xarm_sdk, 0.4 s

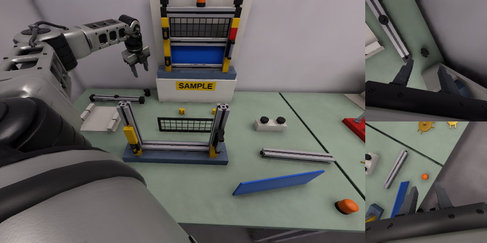R 463 -253 254, 37 3 -93, -13 -99 -9, 37. L 452 655 165, 18 25 -95, 98 -3 18, 54. Base. Head 42 45. Camera 100 55 478, 52 48 -71, 67 -74 0
right.set_servo_cartesian([463.0, -252.5, 253.6, -174.8, -20.9, -9.3])
right.set_gripper_position(285)
left.set_servo_cartesian([452.5, 655.5, 165.1, 169.4, -14.5, 90.8])
left.set_gripper_position(416)
base.move(0.0, 0.0, 0.0)
head.move(42.4, 44.9)

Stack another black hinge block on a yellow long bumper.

right.set_servo_cartesian([485.8, -336.0, 243.8, -172.0, -22.6, -20.0])
left.set_servo_cartesian([466.6, 665.7, 89.0, 165.0, -11.7, 118.1])
